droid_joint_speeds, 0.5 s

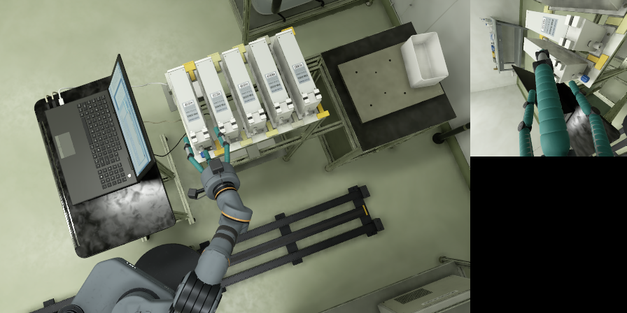R joints 58 -64 19 115 80 47 -100, 608 99 437, 51 69 -51, 48 -72 -50, 96. Torso joints 769. Base. Camera 445 -110 1610, 14 8 -99, 51 -86 0

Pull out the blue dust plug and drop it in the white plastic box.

[0.40, -0.15, 0.50, 0.37, 0.49, 0.93, -0.64, 0.25, 0.000, 0.000, 0.000, 0.000]
